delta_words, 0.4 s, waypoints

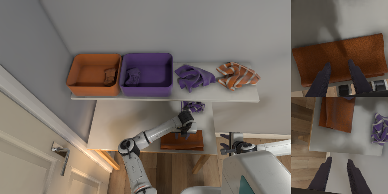R 333 1071 347, -11 86 50, 6 -50 87, 39. L 115 1115 387, 0 100 0, 100 0 -7, 44. Base. Camera 1923, -7 86 51, 100 8 0

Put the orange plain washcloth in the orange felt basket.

R right 0 L down 26 near 1 ccw 1 B500500500
